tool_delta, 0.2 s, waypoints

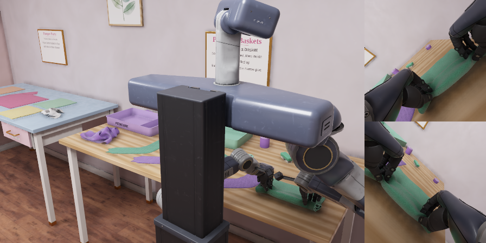R 463 709 1111, 12 97 21, 46 -24 85, 4, tips 17 35 125, 21 54 125, 4 54 125, -13 51 122, -28 51 109. L 337 707 1215, 18 97 17, -72 25 -65, 0, tips 19 -37 126, 27 -51 126, 4 -48 124, -13 -47 121, -27 -49 109. Base. Camera 751, -1 32 95, 100 2 0

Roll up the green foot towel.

R499506494507501499496t501527490i499488495m501494498r500499500l500501500 L500495494493500499500t500473488i493514494m501503498r500500500l500500500 B500500500
